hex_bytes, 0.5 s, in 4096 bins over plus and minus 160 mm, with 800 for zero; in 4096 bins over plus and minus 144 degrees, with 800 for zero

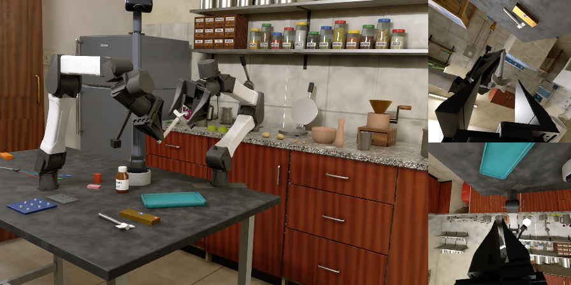R -156 199 1250, 62 58 52, -72 17 67, 11. L -101 143 1331, -48 30 -82, 87 30 -40, 70. Camera 412, 1 16 99, 100 -4 0

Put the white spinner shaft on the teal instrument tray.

800800800800800800EC77E47B58336F37FF4F4246
